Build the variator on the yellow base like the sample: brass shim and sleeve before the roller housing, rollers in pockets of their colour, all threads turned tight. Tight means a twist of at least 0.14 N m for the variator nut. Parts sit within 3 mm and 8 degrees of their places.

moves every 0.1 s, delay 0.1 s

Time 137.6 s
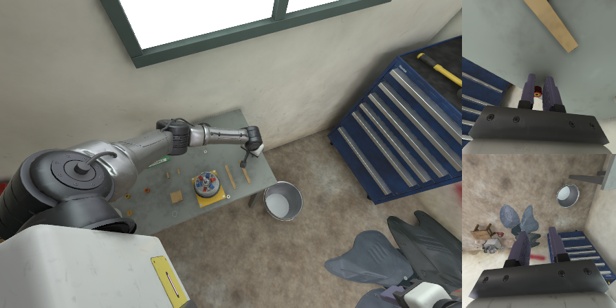C565 R581620223500600501457499590035e598561144 L526720354511599507418505558017e453636329 E554565

L485479485488486495500
L484480483488486494500
L484480483488486494500
L484481483488486495500
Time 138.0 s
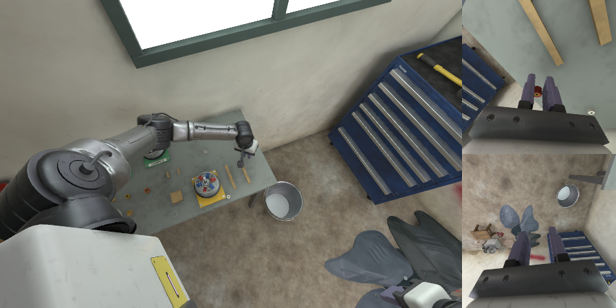C565 R581620223500600501457499590035e598561144 L519711347519598492410520537017e439633333 E554565

L484481483488487495500
L483482483488487494500
L483482483488486494500
L483482483488486494500
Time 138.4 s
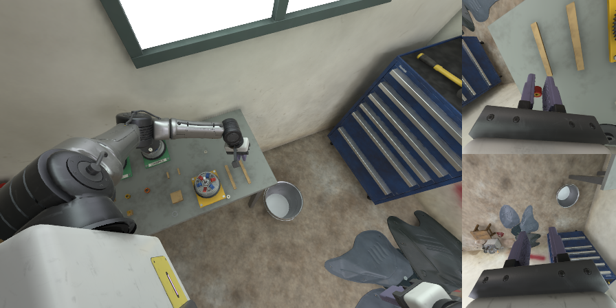C565 R581620223500600501457499590035e598561144 L512703340530593480406533513017e425631333 E554565

L484482483488487494500
L483483483488487494500
L483484483488486494500
L483485483488486495500
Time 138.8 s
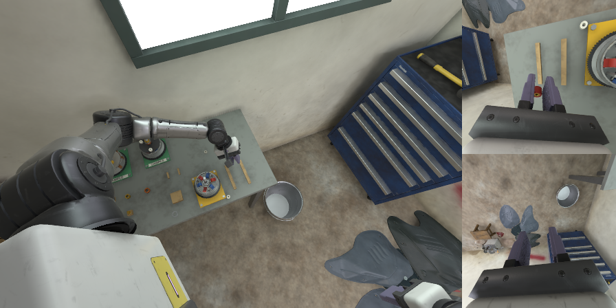C565 R581620223500600501457499590035e598561144 L504695333543586471410541487017e411627332 E554565

L484485483488487495500
L484485483488487494500e473484497
L483486484488486494500
L483487484489486494500
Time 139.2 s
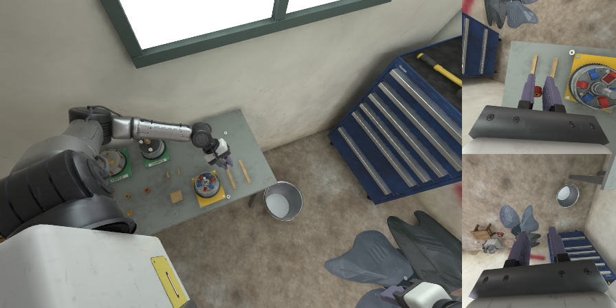C565 R581620223500600501457499590035e598561144 L497688325556576467419543461017e398621331 E554565

L483489484489486494500
L484490484488487494500
L484491484488487494500
L484492484488486494500
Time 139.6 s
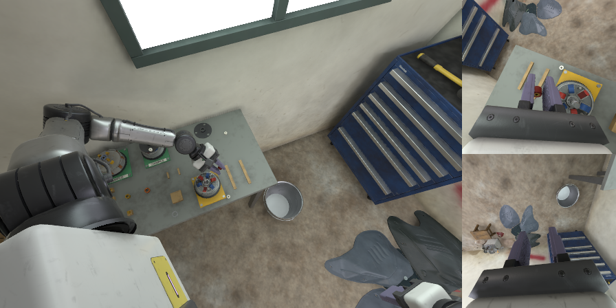C565 R581620223500600501457499590035e598561144 L489683318569565468433540438017e387614327 E554565

L483494484488486495500
L483497485488487495500
L484500486488487494500
L485503485488486494500
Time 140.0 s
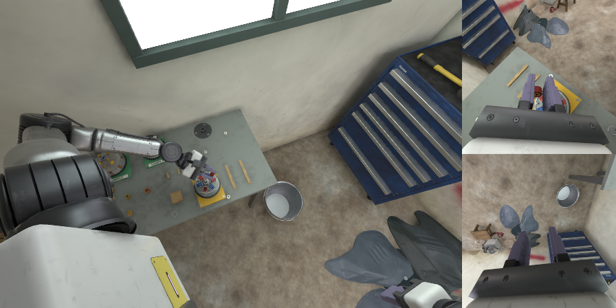C565 R581620223500600501457499590035e598561144 L482681312580553473451532419017e377612319 E554565

L485508486489486494500
L485514488489487494500
L488525490489488495500
L491533492491489496500
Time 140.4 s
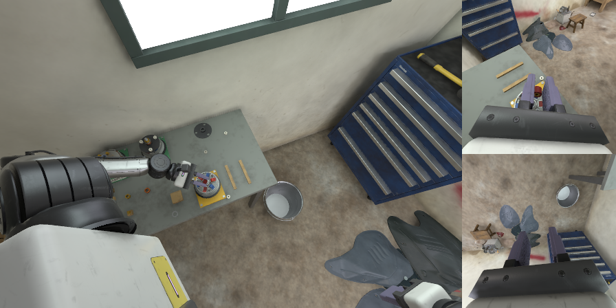C565 R581620223500600501457499590035e598561144 L475685306589542482472519406017e369621294 E554565

L496531496495493497500
L499526499498497499500
L500520503499499500500
L500515502
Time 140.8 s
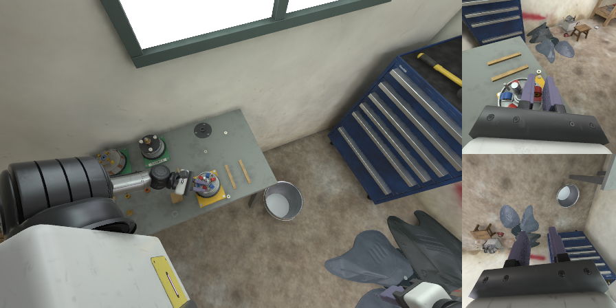C565 R581620223500600501457499590035e598561144 L473698305592537487481513403017e374632278 E554565

L500508501
hold
hold
hold
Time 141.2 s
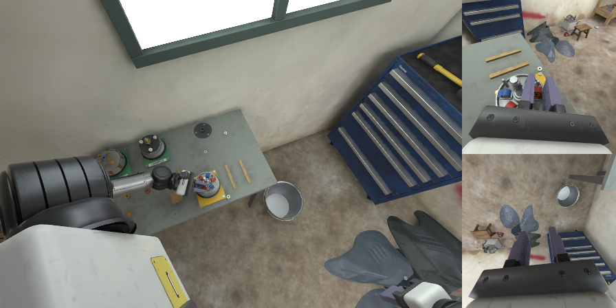C565 R581620223500600501457499590035e598561144 L473701305592537487481513403017e376634277 E554565

L501503500
L501507501501499500500
L501507501
L500504500500500499500
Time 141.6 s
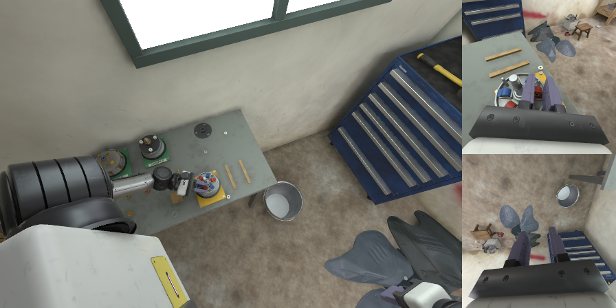C565 R581620223500600501457499590035e598561144 L474703305592538488482514403017e377635276 E554565

L500502500499500497500
L500501500499500494500
L499500500498500490500
L498500500498500487500
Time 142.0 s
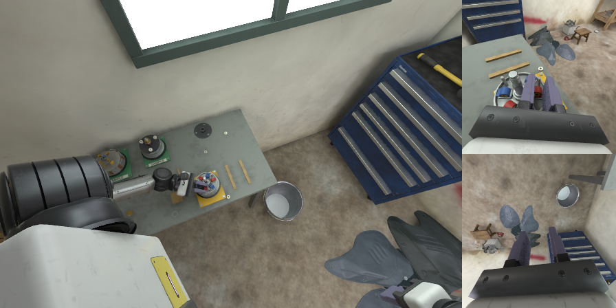C565 R581620223500600501457499590035e598561144 L473704306594531488483514403017e379637273 E554565

L498500500499500491500
hold
hold
L500500500500500500504
hold
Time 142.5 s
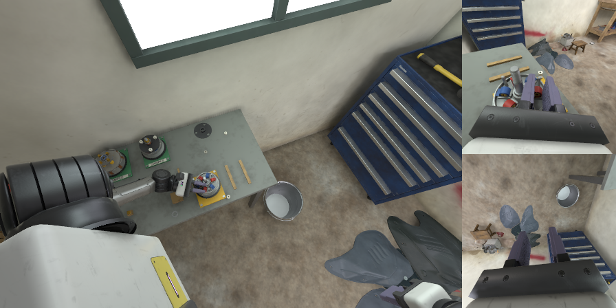C565 R581620223500600501457499590035e598561144 L473704306597521487484514402017e383641269 E554565

hold
hold
L500500500
hold
